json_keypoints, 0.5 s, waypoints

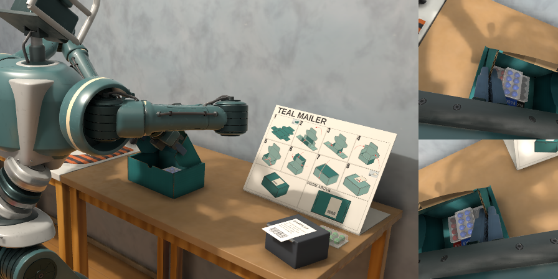R 448 -96 147, 73 -5 -69, -13 -99 -7, 3. L 452 90 147, 73 1 -69, 7 -100 6, 3. Base. Camera -687 -1159 684, 73 61 -31, 65 -76 4
{"right": {"points": [361.3, -89.9, 229.0, 449.9, -84.4, 147.4, 446.8, -107.2, 145.7]}, "left": {"points": [364.4, 88.8, 229.0, 452.6, 78.4, 147.4, 451.0, 100.9, 146.0]}, "base": [0.0, 0.0, 0.000]}

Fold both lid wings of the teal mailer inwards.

{"right": {"points": [326.9, -92.0, 169.8, 432.8, -83.9, 112.5, 430.8, -109.6, 111.1]}, "left": {"points": [329.7, 92.9, 170.9, 434.8, 78.7, 113.4, 434.5, 103.6, 112.1]}}
